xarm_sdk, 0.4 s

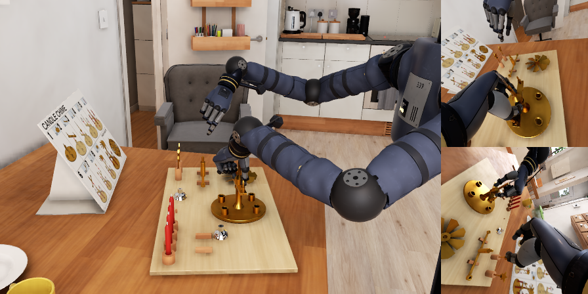R 626 -236 186, 43 3 -90, 9 99 8, 19, tips 15 23 124, 16 70 125, 7 43 75, -10 40 66, -21 39 59. L 542 -36 112, -18 -21 -96, -59 81 -6, 17, tips 14 -25 124, 15 -69 126, 6 -44 70, -10 -41 61, -22 -40 55. Base. Camera 582 1019 592, 1 -94 -35, -100 -1 1
right.set_servo_cartesian([626.1, -235.8, 185.7, 175.1, 25.0, 172.9])
right.set_gripper_position(164)
right.move_thumb(15.1, 23.3, 124.3)
right.move_index(15.5, 70.4, 125.1)
right.move_middle(6.5, 43.2, 74.7)
right.move_ring(-9.6, 40.2, 65.6)
right.move_little(-20.9, 39.0, 59.2)
left.set_servo_cartesian([542.3, -35.5, 111.8, -176.2, -15.3, -145.1])
left.set_gripper_position(149)
left.move_thumb(14.5, -24.9, 124.1)
left.move_index(15.2, -69.3, 125.6)
left.move_middle(6.1, -44.1, 69.8)
left.move_ring(-9.8, -41.1, 60.7)
left.move_little(-22.0, -39.7, 54.6)
base.move(0.0, 0.0, 0.0)

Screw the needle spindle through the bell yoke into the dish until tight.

right.set_servo_cartesian([626.4, -236.2, 185.6, 175.1, 25.1, 172.9])
right.set_gripper_position(165)
right.move_thumb(15.3, 23.0, 124.3)
right.move_index(15.5, 70.5, 125.1)
right.move_middle(6.5, 43.2, 74.8)
right.move_ring(-9.7, 40.3, 65.5)
right.move_little(-20.6, 39.1, 59.1)
left.set_servo_cartesian([540.7, -35.7, 112.0, -176.2, -15.6, -104.8])
left.move_thumb(14.6, -24.6, 124.1)
left.move_index(15.2, -69.0, 125.6)
left.move_middle(6.2, -44.2, 71.6)
left.move_ring(-9.8, -40.6, 66.3)
left.move_little(-20.7, -39.2, 59.5)
